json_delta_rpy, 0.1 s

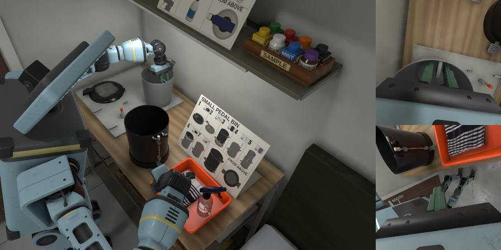R 326 -251 255, -5 63 -77, 13 -76 -63, 0. L 644 364 170, 6 -27 -96, -98 -21 -1, 24. Base. Camera 123 -787 1137, 36 60 -72, 88 -47 5

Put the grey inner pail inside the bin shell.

{"left": {"grip": 0.00}}
